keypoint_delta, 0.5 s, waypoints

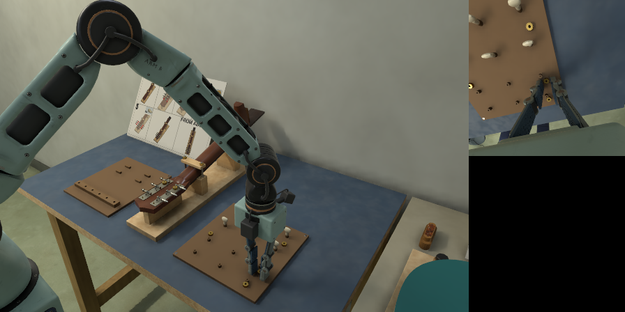R 44 650 613, 0 100 0, 80 0 -59, 19. Base. Camera 672, -1 50 87, 100 2 0

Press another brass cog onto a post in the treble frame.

R499500499517500491487500513 B500500500
